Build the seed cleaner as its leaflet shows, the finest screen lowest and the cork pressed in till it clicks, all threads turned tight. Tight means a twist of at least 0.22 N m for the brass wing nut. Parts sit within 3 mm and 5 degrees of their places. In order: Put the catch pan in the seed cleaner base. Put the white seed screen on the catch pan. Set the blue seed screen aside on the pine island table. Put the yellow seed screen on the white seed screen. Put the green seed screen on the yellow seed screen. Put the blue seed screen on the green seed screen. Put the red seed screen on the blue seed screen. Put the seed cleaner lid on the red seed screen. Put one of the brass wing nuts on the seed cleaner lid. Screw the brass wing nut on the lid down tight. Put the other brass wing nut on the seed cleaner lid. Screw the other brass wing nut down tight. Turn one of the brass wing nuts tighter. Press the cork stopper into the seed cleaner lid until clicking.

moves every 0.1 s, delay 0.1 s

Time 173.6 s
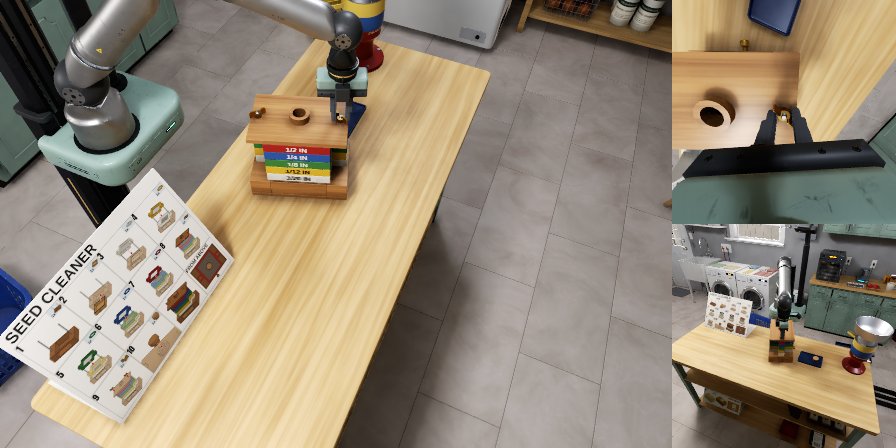C555 R507709475499600500600501496022e421623481

R501500500500518499500
R500500500500518500500
R500500500500519500500
R501500501500519500500
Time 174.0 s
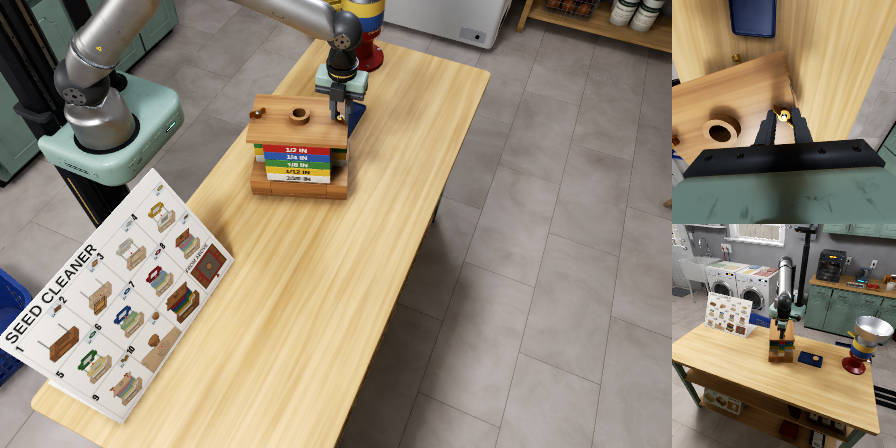C555 R507709475500600500595500468022e421623483

R501500500500518500500
R500500500500518500500e500500501
R500500500500519500500
R501500500500518500500
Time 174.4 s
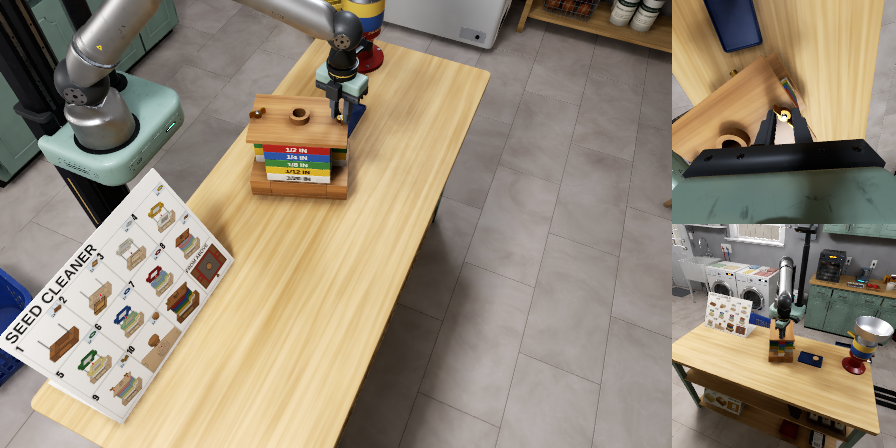C555 R507709475500600500584500445022e421623484

R501500500499511500500
hold
hold
hold
R500500500500500499530
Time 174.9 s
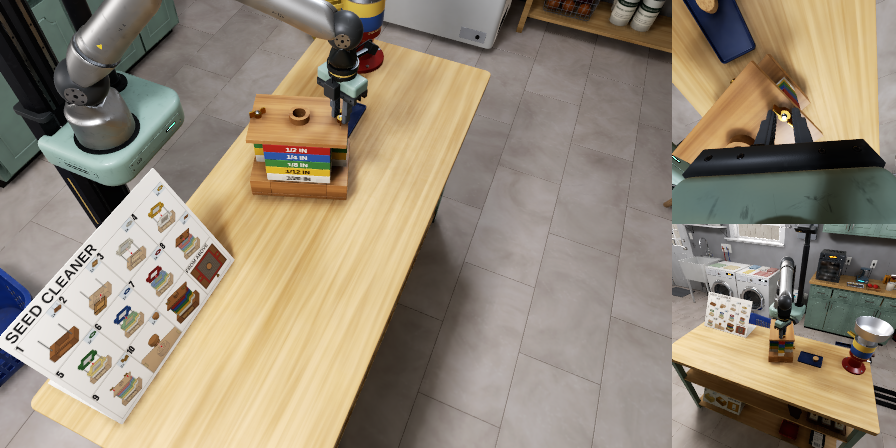C555 R507709475499600499575500434022e422623485

hold
hold
hold
R500500500500496500500
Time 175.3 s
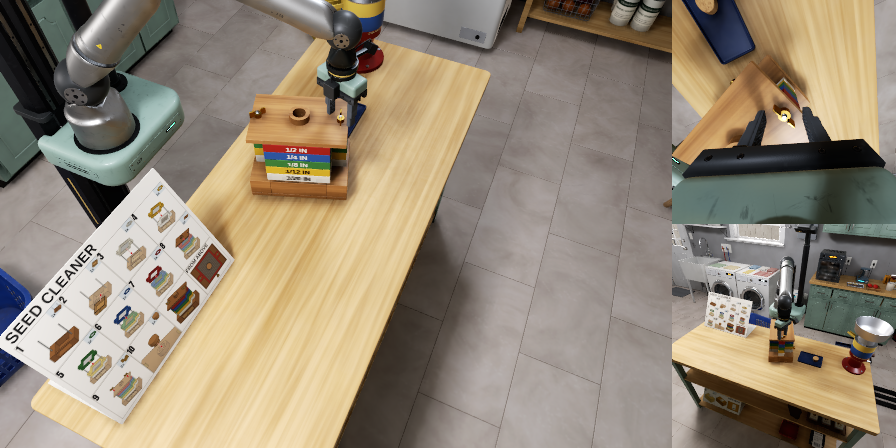C555 R507709475500600499575499434052e421623485

R500500500500478500500
R500500500501459501500
R500500499500451501500
R500500500500450500500
